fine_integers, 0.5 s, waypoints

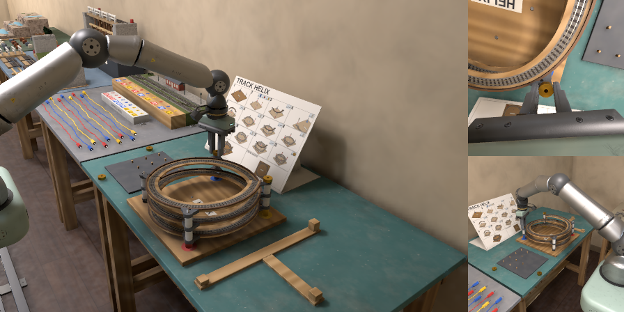R 699 -102 116, 0 1 -100, -29 96 0, 23. Base. Camera 36 -1085 691, 54 72 -45, 81 -59 3
69948,-10176,11616,-4660,31024,72,2321,0,0,0

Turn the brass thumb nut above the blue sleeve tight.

69891,-10274,11547,-3582,31204,-20,3422,0,-21,0
